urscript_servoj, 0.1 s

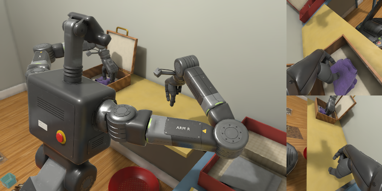R joints 106 73 -67 129 103 -79 12, 382 -220 163, -6 -6 -100, 67 74 -9, 17, tips 15 24 124, 15 70 125, 7 43 74, -10 40 66, -21 39 59. L joints 98 55 -82 89 109 -82 -60, 512 268 42, 2 21 -98, 6 98 21, 18, tips 15 -22 124, 16 -66 126, 6 -44 70, -10 -41 61, -22 -40 55. Torso joints 169. Base. Camera -426 -638 733, 70 49 -52, 59 -81 3
servoj([1.8429, 1.2687, -1.1670, 2.2528, 1.7971, -1.3752, 0.2029]) # right
rq_move(210) # right
set_thumb([0.015, 0.024, 0.124]) # right
set_index([0.015, 0.070, 0.125]) # right
set_middle([0.007, 0.043, 0.074]) # right
set_ring([-0.010, 0.040, 0.066]) # right
set_little([-0.021, 0.039, 0.059]) # right
servoj([1.7024, 0.9574, -1.4375, 1.5552, 1.9078, -1.4354, -1.0516]) # left
rq_move(208) # left
set_thumb([0.015, -0.022, 0.124]) # left
set_index([0.016, -0.066, 0.126]) # left
set_middle([0.006, -0.044, 0.070]) # left
set_ring([-0.010, -0.041, 0.061]) # left
set_little([-0.022, -0.040, 0.055]) # left
set_torso([0.169])
set_base([0.000, 0.000, 0.0000])

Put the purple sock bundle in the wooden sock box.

rq_move(209) # right
set_thumb([0.015, 0.025, 0.124]) # right
set_index([0.015, 0.069, 0.125]) # right
servoj([1.7162, 0.9554, -1.4283, 1.5494, 1.9159, -1.4551, -1.0470]) # left
rq_move(168) # left
set_thumb([0.015, -0.014, 0.124]) # left
set_index([0.015, -0.081, 0.124]) # left
set_middle([0.006, -0.043, 0.074]) # left
set_ring([-0.010, -0.041, 0.063]) # left
set_little([-0.021, -0.040, 0.056]) # left
set_base([0.000, 0.000, 0.0002])
